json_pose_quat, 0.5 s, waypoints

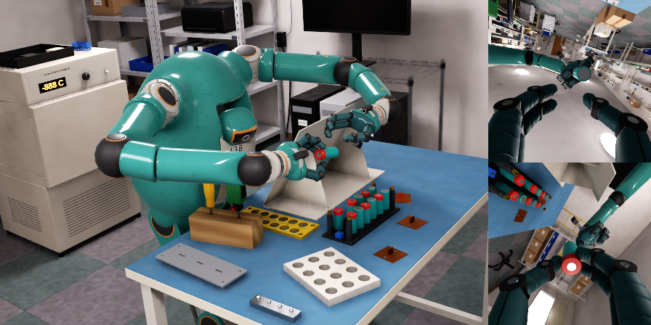R 487 -210 281, 20 96 -19, -53 27 81, 16, tips 0 -17 145, 12 16 146, -12 17 146. L 492 -104 301, -20 -98 0, 95 -19 -25, 33, tips 0 26 146, 12 -24 147, -12 -24 147. Base. Camera 1053 -1454 793, -50 79 -35, 86 50 -8
{"right": {"position": [0.487, -0.210, 0.281], "rotation": [0.253, -0.153, 0.756, 0.584], "gripper": 0.016, "thumb": [0.000, -0.017, 0.145], "index": [0.012, 0.016, 0.146], "middle": [-0.012, 0.017, 0.146]}, "left": {"position": [0.492, -0.104, 0.301], "rotation": [0.374, 0.486, 0.515, -0.599], "gripper": 0.033, "thumb": [0.000, 0.026, 0.146], "index": [0.012, -0.024, 0.147], "middle": [-0.012, -0.024, 0.147]}, "base": [0.000, 0.000, 0.000]}

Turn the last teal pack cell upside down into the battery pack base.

{"right": {"position": [0.476, -0.190, 0.297], "rotation": [0.282, -0.140, 0.694, 0.648], "gripper": 0.002, "thumb": [0.000, -0.001, 0.138], "index": [0.012, 0.004, 0.142], "middle": [-0.012, 0.004, 0.141]}, "left": {"index": [0.012, -0.025, 0.147]}}
